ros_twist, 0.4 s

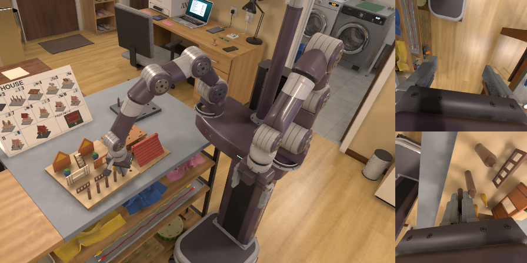R 417 -315 50, -21 -15 -97, 59 -81 0, 11. L 302 204 298, 0 -1 -100, 0 100 -1, 94. Base. Camera 904 459 1013, -60 -49 -63, -70 71 11

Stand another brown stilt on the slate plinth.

right_twist: {linear: {x: 0.000, y: 0.000, z: 0.019}, angular: {x: -0.01, y: 0.01, z: 0.00}}
right_gripper: {position: 0.000}
left_twist: {linear: {x: 0.000, y: 0.000, z: 0.000}, angular: {x: 0.00, y: 0.00, z: 0.00}}
left_gripper: {position: 0.094}
cmd_vel: {linear: {x: 0.000, y: 0.000}, angular: {z: 0.000}}
